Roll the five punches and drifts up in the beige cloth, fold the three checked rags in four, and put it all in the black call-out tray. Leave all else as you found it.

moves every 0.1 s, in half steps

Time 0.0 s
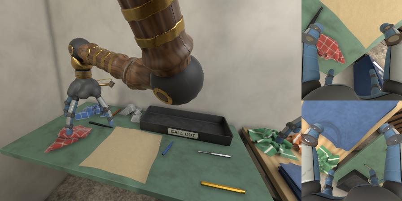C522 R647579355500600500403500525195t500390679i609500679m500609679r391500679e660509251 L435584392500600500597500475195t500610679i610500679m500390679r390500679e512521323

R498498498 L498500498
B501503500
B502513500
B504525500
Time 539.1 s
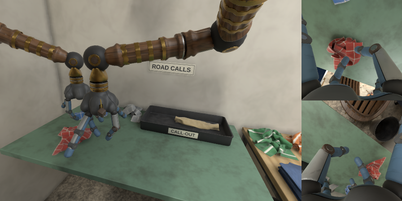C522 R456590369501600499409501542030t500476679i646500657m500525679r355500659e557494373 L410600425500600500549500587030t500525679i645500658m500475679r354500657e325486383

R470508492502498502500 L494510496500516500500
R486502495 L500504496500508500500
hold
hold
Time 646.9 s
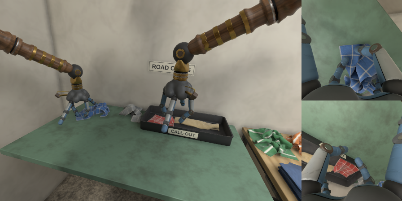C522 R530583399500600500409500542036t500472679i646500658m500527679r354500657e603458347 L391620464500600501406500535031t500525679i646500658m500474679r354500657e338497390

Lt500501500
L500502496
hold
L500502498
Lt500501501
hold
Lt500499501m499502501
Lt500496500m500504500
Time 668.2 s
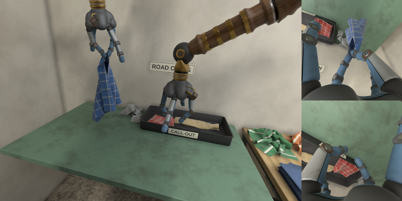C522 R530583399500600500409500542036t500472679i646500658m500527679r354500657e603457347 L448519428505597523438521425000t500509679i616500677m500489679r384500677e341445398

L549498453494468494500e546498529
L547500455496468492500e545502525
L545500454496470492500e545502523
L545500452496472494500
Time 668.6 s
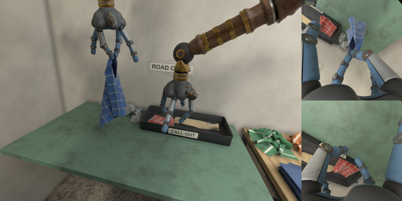C522 R530583399500600500409500542036t500472679i646500658m500527679r354500657e603458347 L457519419505598521457521412000t500509679i616500677m500489679r384500677e351444403

L549500451494472496500
L551504449494472496500
L549506449496472496500
L549508449496472496500
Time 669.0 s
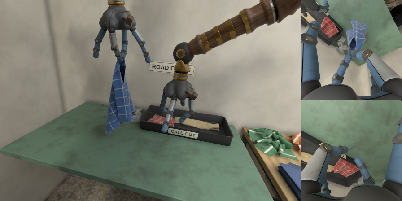C522 R530583399500600500409500542036t500472679i646500658m500527679r354500657e603457347 L468520409504598519478519404000t500509679i616500677m501489679r384500677e364445409

L545510450494470494500e557510519
L541512454494468494500e551510517
L532514462494468494500e545514513
L524518471494470496500
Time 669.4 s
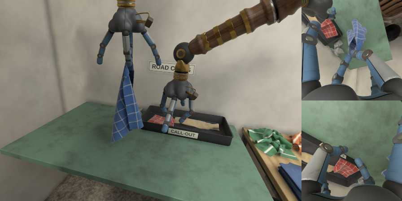C522 R531583399499600500409500542036t500472679i646500658m500527679r354500657e603457347 L479523398503599516505516401000t500509679i616500677m501489679r384500677e376446413

L507526486492476498500
L488536497490482497500
L468546506490488499500
L455550509490494501500
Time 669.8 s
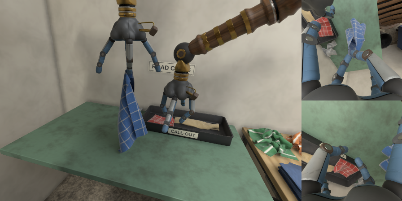C522 R531583399499600500409500542036t500472679i646500658m500527679r354500657e603457347 L477531396502600509520509402000t500509679i616500677m501489679r384500677e375454413

L451548511492496502500e451530489
Re500508504 L451548511494498500500e453528489
L451548509494498502500e453530485
L451548509494498502500e453532483
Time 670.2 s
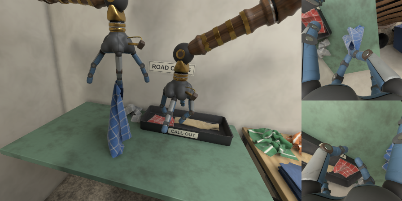C522 R530583399500600500409500542036t500472679i646500658m500527679r354500657e603458347 L467543399501600503522503403000t500509679i616500677m501489679r384500677e364461410

L451544513496498502500
L449550511496498502500
L451548511
L451548509
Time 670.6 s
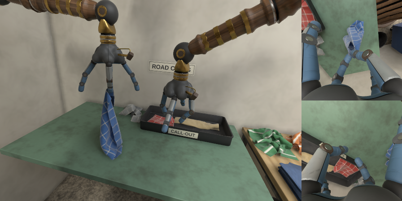C522 R531582399500600500409500542036t500472679i646500658m500527679r354500657e603458346 L457552402500600500523500403000t500509679i616500677m501489679r384500677e353467405

L451548509e459522478
L451548509e463516478
L451548511e465516478
L451548509
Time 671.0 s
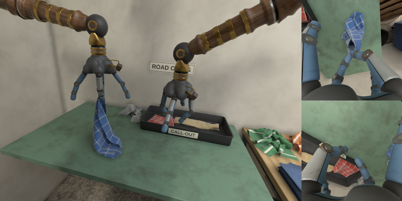C522 R530583399500600500409500542036t500472679i646500658m500527679r354500657e603458347 L445565405500600500523500403000t500509679i616500677m501489679r384500677e344471400

L451546511
L449546511
L449544511
L449544511e471510476
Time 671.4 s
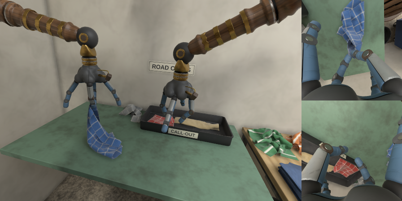C522 R530583399500600500409500542036t500472679i646500658m500527679r354500657e603458347 L434575408500600500523500403000t500509679i616500677m501489679r384500677e335476393

L449544509
L447542511
L447542511
L445540513
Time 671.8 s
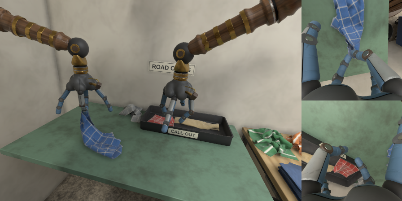C522 R530583399500600500409500542036t500472679i646500658m500527679r354500657e603458347 L423585411500600500523500403000t500509679i616500677m501489679r384500677e327478387

L445538513e473508474
L445538513e477506477
L445538511e479508477
L445536511e481510477
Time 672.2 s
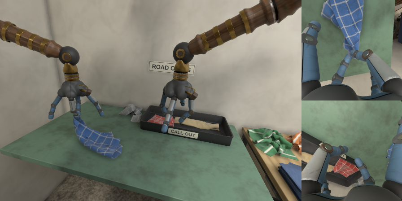C522 R530582399500600500409500542036t500472679i646500658m500527679r354500657e603458347 L410595414500600500523500403000t500509679i616500677m501489679r384500677e321480381

L443536513e481510477
L443534513e481508477
L441532513e483510477
L443530513e485504481
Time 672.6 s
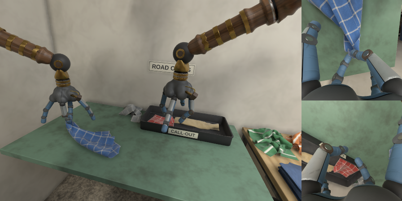C522 R530583399500600500409500542036t500472679i646500658m500527679r354500657e603458347 L397603417500600500523500403000t500509679i616500677m501489679r384500677e316481374

L455524510e491504487
L470514506
L486504501
hold
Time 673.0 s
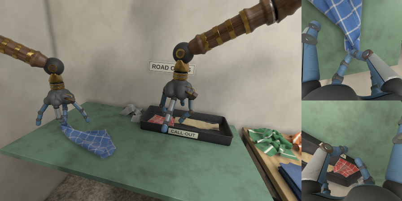C522 R530582399500600500409500542036t500472679i646500658m500527679r354500657e603458347 L390607419500600500523500403000t500509679i616500677m501489679r384500677e314482371

hold
hold
hold
R486500495500504500500t500498500m500502500
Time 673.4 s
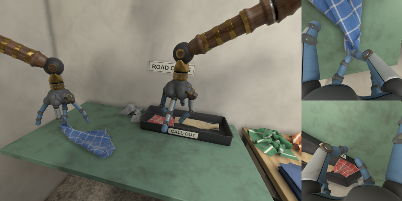C522 R530583399500600500409500542036t500472679i646500658m500527679r354500657e603458347 L390607419500600500523500403000t500509679i616500677m501489679r384500677e314482371

R470502492500510500500
R451506489500518500500
R435508486500522500500
R429508484500524500500e460524540
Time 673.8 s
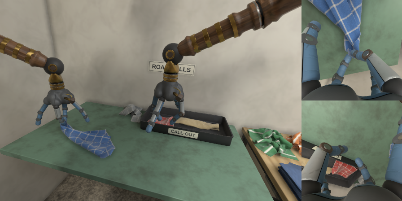C522 R518584397500600499416500555039t500470679i646500658m500529679r354500657e598462351 L390607419500600500523500403000t500509679i616500677m501489679r384500677e314482371

R429508484502526500500e460524538
R429510484502526500500e460528536
R429510484500528500500e458530536
R431510486500528500500
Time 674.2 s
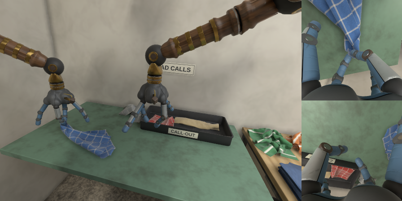C522 R504586395500600500428500569039t500470679i646500658m500529679r354500657e589467360 L390607419500600500523500403000t500509679i616500677m501489679r384500677e314482371

R429512486500528500500
R431514486500530500500
R433516484502532502500e454540525
R437514484502532502500e455536523
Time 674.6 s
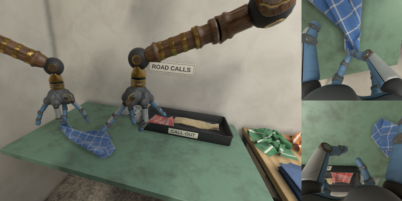C522 R488590392500600500446500584039t500470679i646500658m500529679r354500657e579475366 L390607419500600500523500403000t500509679i616500677m501489679r384500677e314482372

R439514487500530500500e453534523
R441518487500530500500e453536521
R441520489502530500500
R439522489502528502500
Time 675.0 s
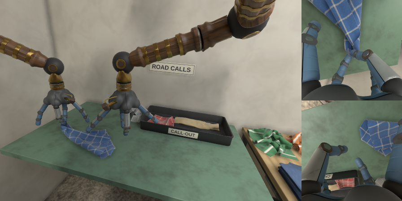C522 R474594390501600500468500595039t500470679i646500658m500529679r354500657e569483371 L390607419500600500523500403000t500509679i616500677m501489679r384500677e314482372

R437524486500526502500
R437530486500528500500e441542515
R437532486502528500500e439540513
R441534487502528502500e446544507
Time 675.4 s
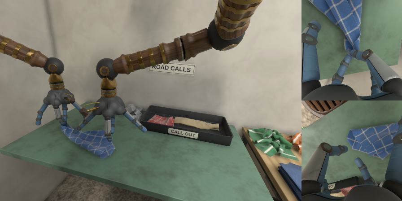C522 R458601387501600500492500600039t500470679i646500658m500529679r354500657e556493374 L390607419500600500523500403000t500509679i616500677m501489679r384500677e314482372

R447534489502530502500
R458532492502532500500
R470534492500530500500
R482546493500522502500e476538491
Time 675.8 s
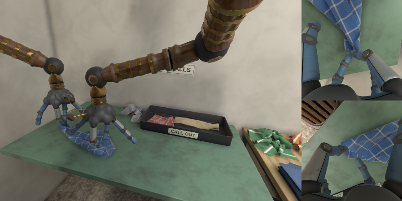C522 R449610386501600499515500599039t500470679i646500658m500529679r354500657e547503374 L390607419500600500523500403000t500509679i616500677m501489679r384500677e314482372

R490556495502512502500e481536489
R496550496502506502500e485530489
R498536496502504502500
R500516498502502500500
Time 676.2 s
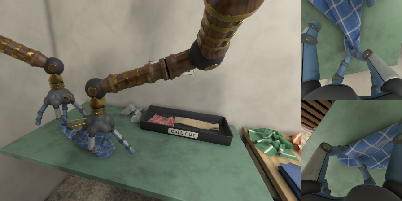C522 R448620386500600500520500598039t500470679i646500658m500529679r354500657e544509371 L390607419500600500523500403000t500509679i616500677m501489679r384500677e314482372

hold
hold
hold
R502500498
hold
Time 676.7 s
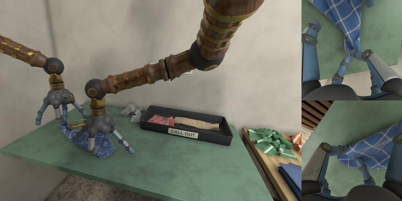C522 R448620386500600500520500598039t500470679i646500658m500529679r354500657e544509371 L390607419500600500523500403000t500509679i616500677m501489679r384500677e314482372

hold
R500500498
R500502498
hold
R502500496
Rm500501500
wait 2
Rt500504500m500496500
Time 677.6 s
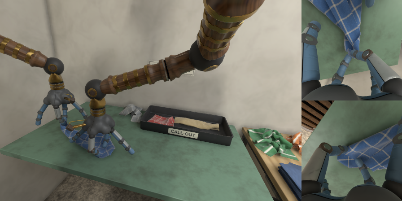C522 R448620385500600500520500598039t500471678i646500658m500529678r354500657e544510371 L390607419500600500523500403000t500509679i616500677m501489679r384500677e314482372

R502502498
Rt500504500
Rt500504500m500496500
R500504498t500504501m500496501
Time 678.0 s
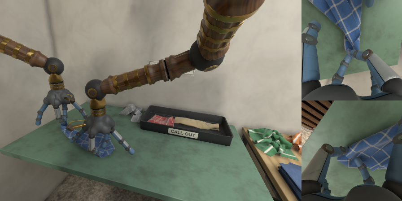C522 R448620385500600500520500598031t500475678i646500658m500526678r354500657e544510371 L390607419500600500523500403000t500509679i616500677m501489679r384500677e314482372

Rt500504501
Rt500504501m500496501
Rt500505500m500495500
R502504498t500505500m500495500
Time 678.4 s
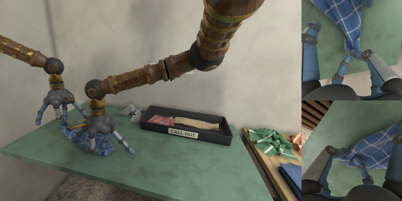C522 R448620385500600500520500598018t500482679i646500658m500520679r354500657e543510371 L390607419500600500523500403000t500509679i616500677m501489679r384500677e314482372

R502502498t500505500m500495500
Rt500504500m500496500
Rt500504500m500496500
R502504496t500504500m500496500
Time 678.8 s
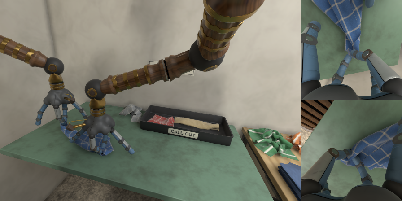C522 R448620386500600500520500598009t500487679i646500658m500515679r354500657e544510371 L390607419500600500523500403000t500509679i616500677m501489679r384500677e314482372

Rt500504500m500496500
Rt500504500m500496500
R502502498t500505500m500501500
Rt500501499m500498499
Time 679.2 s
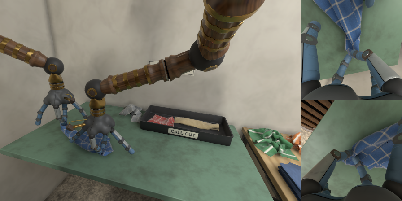C522 R448620385500600500520499598002t500490679i646500658m500512679r354500657e544510371 L390606419500600501523500403000t500509679i616500677m501489679r384500677e314482372

R502504498t500505497i498500501m500493496r502500502
Rt500507495i494500505m500487494r506500505
Ri493500506r508500507
Ri492500506r508500507
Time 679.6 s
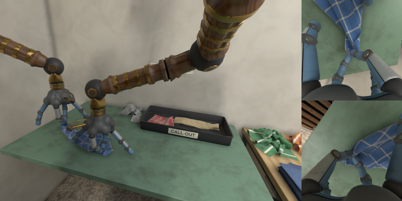C522 R448620386500600500520500598001t500491679i642500661m500512679r358500661e544510371 L390607419500600500523500403000t500509679i616500677m501489679r384500677e314482372

Ri492500506r508500506
Ri492500506r509500506
Ri492500505r507500505
Ri492500505r502500502
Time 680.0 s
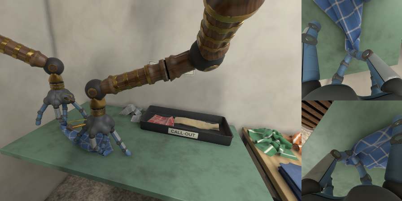C522 R448620386500600500520499598001t500491679i632500668m500511679r372500672e544510371 L390607419500600500523500403000t500509679i616500677m501489679r384500677e314482372

Ri492500505
Ri492500505
Rt500512493i492500504m500483490r499500499
Rt500513492m500482489r502500501
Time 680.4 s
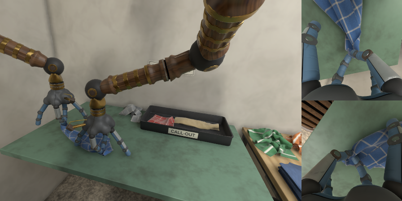C522 R448620386500600500520499598001t500491679i623500674m500511679r371500671e544510371 L390607419500600500523500403000t500509679i616500677m501489679r384500677e314482372

Ri496500502r503500502
Ri496500502r504500502
Rr504500502
Ri497500501r502500501
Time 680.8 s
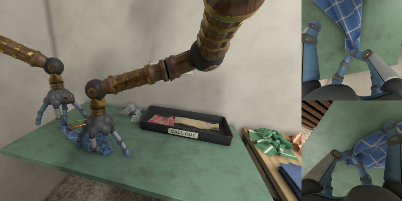C522 R448620386500600500520500598000t500491679i617500677m500511679r376500674e544510371 L390607419500600500523500403000t500509679i616500677m501489679r384500677e314482372

Rr504500502
R504496496500498500500 L502494498500502500500
R510484497500496500500 L504488496500504500500
R518464497500492500500r503500501 L510476493500508500500
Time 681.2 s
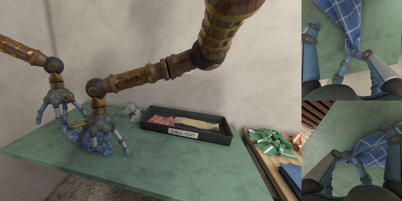C522 R450618385500600500518500598000t500491679i616500677m500511679r379500675e545509371 L390605419500600500521500402000t500509679i616500677m501489679r384500677e314481372

R524446497500486500500m500482489 L519466491500514500500
R530438500500484500500r503500501e533456510 L525462487500516500500
R534438504498484500500r503500501e533452510 L525460485500516500500
R536438508498486500500r503500501e536452506 L527460483500518500500
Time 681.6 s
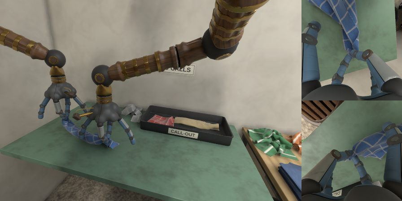C522 R455606386500600500507500600000t500491679i616500677m500511679r382500676e553500373 L394598417500600501511501401000t500509679i616500677m501489679r384500677e314476374

R536440508500486500500e536454504 L529460482498516502500
R540444508500484500500e538456500 L531460482498516502500
R541444510498484500500e536456498 L535458480500516500500
R539446512498484500500e532456498 L535458478500518500500
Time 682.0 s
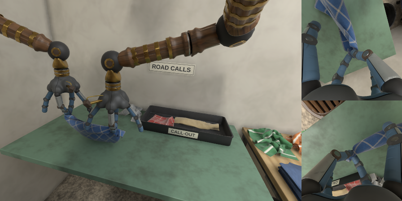C522 R465592389499600500494500600000t500491679i616500677m500511679r384500677e562490373 L402588413500600500496500400000t500509679i616500677m501489679r384500677e316470377

R539450512500482498500e530458498 L535462476500522500500
R541452514500480498500e530458496 L535462476500526500500
R545452517500478500500e539456490 L536460474498528500500
R549456519500476500500e537458488 L538460472498530500500
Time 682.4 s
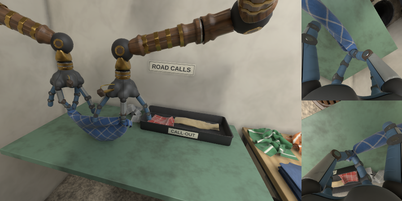C522 R473583392499600500480500598000t500491679i616500677m500511679r384500677e570480371 L409581408500600500479500402000t500509679i616500677m501489679r384500677e320464381

R551458521500478500500e537460486 L538462470500530500500
R551458523498478500500 L540462466500528500500
R551460525498478500500 L540462464500528500500
R548460529500478498500 L542462464500528500500e532474528
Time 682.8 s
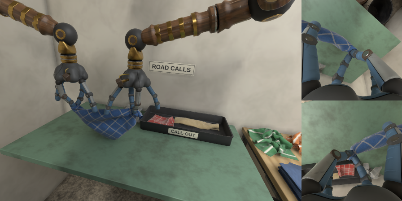C522 R485573398499600500461500592000t500491679i616500677m500511679r384500677e579471367 L418571401500600500455500411000t500509679i616500677m500489679r384500677e324458386

R548462529500478498500 L544464464498528500500e534474530
R548462531500478500500 L546464463498530500500e536478530
R546464531500478500500 L546466461500532500500e538480530
R540466530502476500500 L548468461500532500500
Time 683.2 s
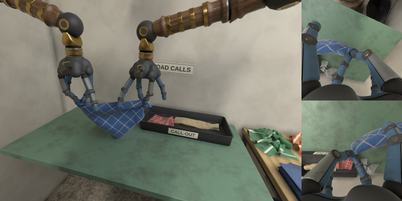C522 R494566405500600499447500585000t500491679i616500677m500511679r384500677e585464363 L427565394500600500438500422000t500509679i616500677m500489679r384500677e332452392

R532470530502476500500 L546470463500532500500
R522474527500476498500 L546476465498532500500
R517478525500478498500 L544478466498532500500
R513480525500478500500e494488504 L542480470500532500500
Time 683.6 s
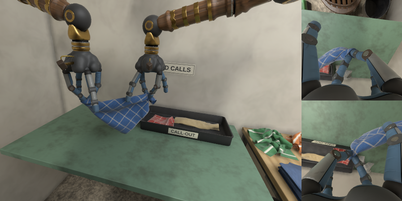C522 R500559412500600500431500572000t500491679i616500677m500511679r384500677e587460362 L438559386500600500418500442000t500509679i616500677m500489679r384500677e342450399

R511480525500478500500e496486504 L544482470500532500500e550490529
R509480525502480500500e494490504 L544482468500532500500e550488529
R509482521502480500500 L544482470500532500500e549490527
R509486519500478500500 L542484470500532500500e553496523
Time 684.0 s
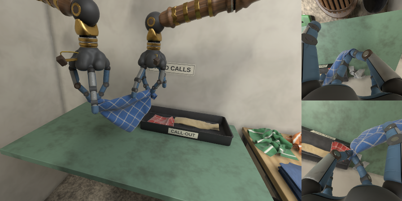C522 R502556418500600500420500560000t500491679i616500677m500511679r384500677e586457362 L447555380500600500407500464000t500509679i616500677m500489679r384500677e353447405

R509484521500478500500 L542484472500532500500e549494523
R509486521502478500500 L542486472498532500500e551494521
R507488518502480500500 L542488472498532500500e555496519
R507492514500480500500 L542492474500532500500e551500519
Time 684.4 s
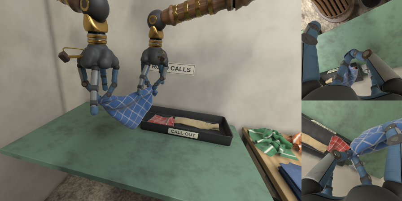C522 R503553422499600500411500546000t500491679i616500677m500511679r384500677e585456363 L457552374499600500401499488000t500509679i616500677m500489679r384500677e365446409

R507490516500478500500 L542492474500532498500e551500515
R503494512502482500500 L535494478500526498500
R502496508502488498500 L525496483500520500500
R500498504500492498500 L515498489500512500500
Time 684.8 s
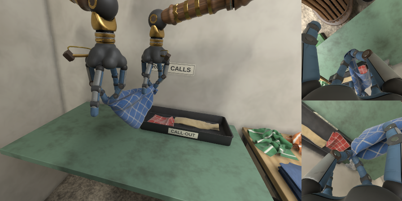C522 R504552425500600500406500534000t500491679i616500677m500511679r384500677e585456363 L464551371500600500400500507000t500509679i616500677m500489679r384500677e375445412

R500498500
hold
hold
hold
